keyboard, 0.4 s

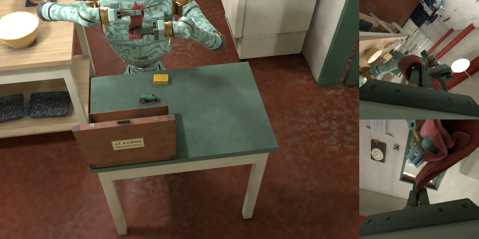R -187 962 1378, 99 1 13, -11 50 86, 4. L -205 1055 1368, -99 0 -12, 6 -87 -49, 4. Base. Camera 1542, -1 77 64, 100 2 0

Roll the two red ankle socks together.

R> a4 f2 w30 k15 l2 x4 L> i3 x4
